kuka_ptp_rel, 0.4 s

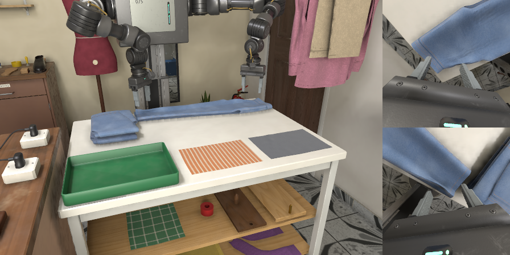R joints 87 12 -118 130 -68 -20 -20, 329 -117 896, 0 3 -100, 69 -72 -3, 70. L joints 93 62 -119 118 -66 -12 -82, 396 411 908, 1 0 -100, -71 -71 -1, 70. Torso joints 813. Base. Camera 1595 -286 1313, -87 28 -41, 31 95 -2

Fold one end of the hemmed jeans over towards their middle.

R: PTP_REL {A1 -0.52, A2 2.27, A3 0.57, A4 1.20, A5 0.46, A6 -0.92, A7 13.45}
R: GRIP(65.3)
L: PTP_REL {A1 -0.41, A2 0.52, A3 1.64, A4 -2.48, A5 -0.84, A6 1.51, A7 12.83}
L: GRIP(64.4)
